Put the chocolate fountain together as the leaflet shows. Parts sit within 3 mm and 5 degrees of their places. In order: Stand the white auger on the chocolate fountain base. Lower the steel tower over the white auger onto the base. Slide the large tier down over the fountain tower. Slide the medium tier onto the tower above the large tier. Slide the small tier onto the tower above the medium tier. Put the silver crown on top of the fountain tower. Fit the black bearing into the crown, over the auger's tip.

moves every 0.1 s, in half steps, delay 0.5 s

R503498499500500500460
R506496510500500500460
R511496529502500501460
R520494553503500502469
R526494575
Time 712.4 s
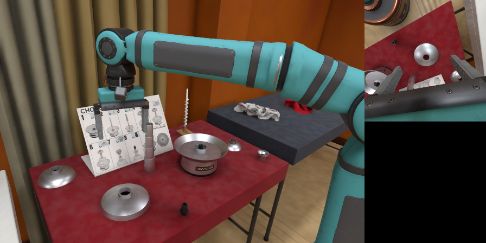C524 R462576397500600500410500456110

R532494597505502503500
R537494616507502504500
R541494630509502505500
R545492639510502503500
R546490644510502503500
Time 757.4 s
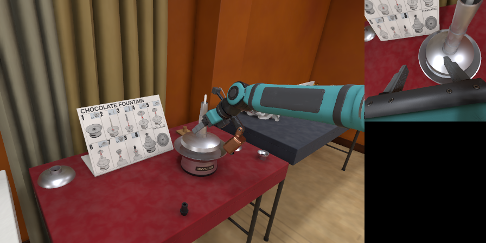C524 R521599460452574547569500572081

R353532478498482499500
R355532479500482500500
R354532480500482500500
R356532481500480500500
R355532483498482499500
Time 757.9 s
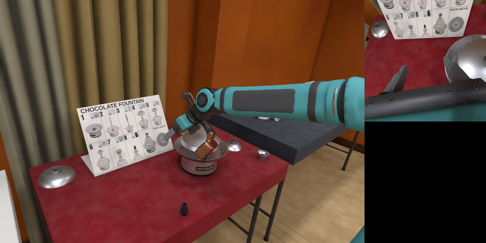C524 R493604453448575541562500578081

R356534486498482499500
R355534488498482499500
R355536490498482499500
R357536491498482499500
R360536495498482499500
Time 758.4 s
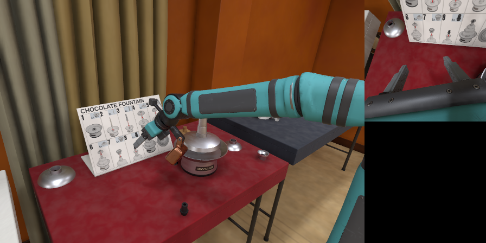C524 R465610449445576534552500585081

R360536498500484500500
R362538503500484500500
R362538508500484500500
R364542516500484500500
R366544520500486500500
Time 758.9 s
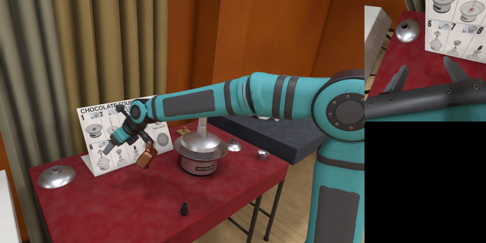C524 R436617447442577527542500591081

R370546524500486500500
R375546525500488500500
R385546524500490500500
R398548520500490500500
R421550517
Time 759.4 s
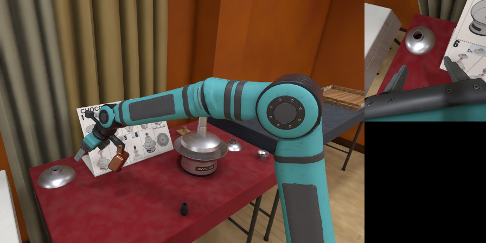C524 R408625448441578520531500595081

R441550514500494500500
R463548509
R479540504
R492528502499498502500
hold
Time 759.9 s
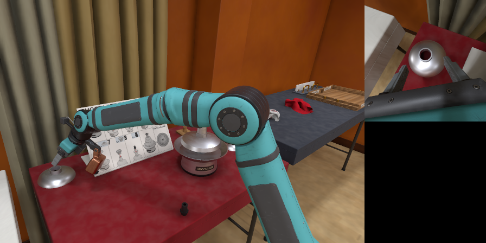C524 R383635452440579515524500597081

R502504501
R503500499500500500500
hold
hold
hold
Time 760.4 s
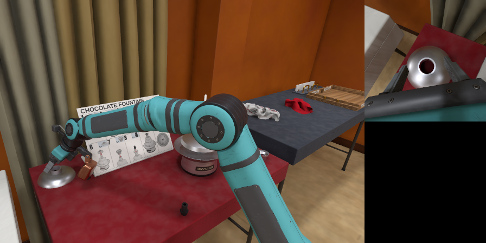C524 R375645454440579513521500598081

R500506500
R498516499
R496526500
R496524500
R498516499
